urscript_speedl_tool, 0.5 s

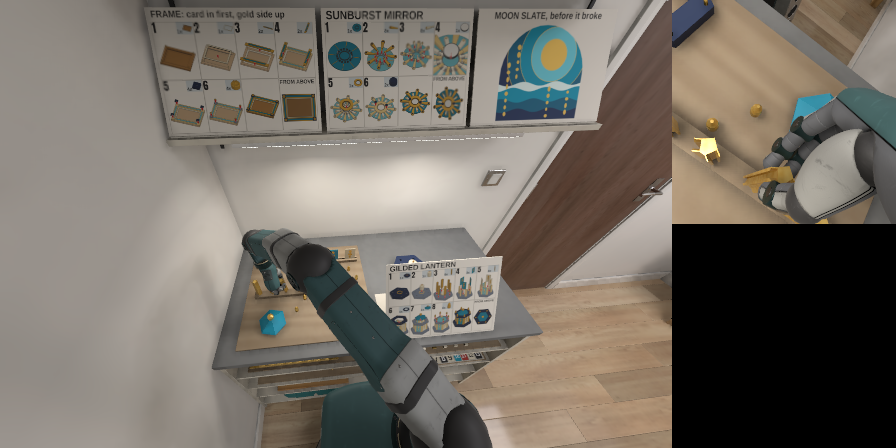R -215 767 497, 11 88 46, 10 45 -89, 8, tips 15 36 123, 23 59 125, 6 60 124. Base. Camera 1706, 0 68 74, 100 0 0

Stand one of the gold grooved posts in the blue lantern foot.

speedl(in_tool([-0.013, 0.037, -0.025, -0.01, 0.03, 0.00]), a=5)
rq_move(255)
set_thumb([0.001, 0.013, -0.003])
set_index([-0.002, -0.010, -0.002])
set_middle([0.000, -0.005, 0.000])
set_base([0.000, 0.000, 0.000])
